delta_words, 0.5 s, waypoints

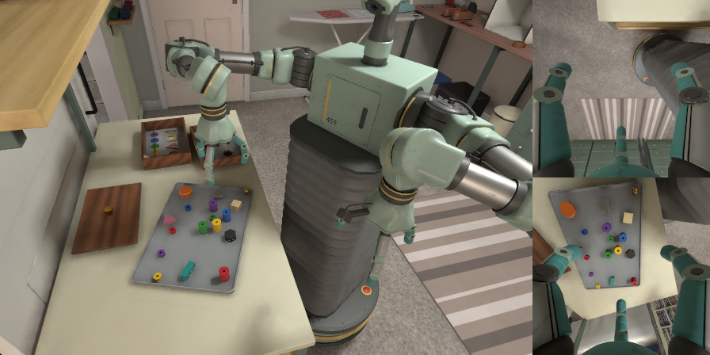R -112 528 650, 0 100 0, 76 0 -66, 122, tips 0 -69 147, 59 34 147, -59 34 147. L 235 524 390, 0 100 0, -69 0 72, 142, tips 0 82 147, 71 -41 147, -71 -41 147. Base. Camera 764, 2 66 75, 100 -3 0

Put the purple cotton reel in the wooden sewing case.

R left 37 down 102 away 46 ccw 15 close 36t500513500i481489500m519489500 L near 1 tipaway 0 B501500501
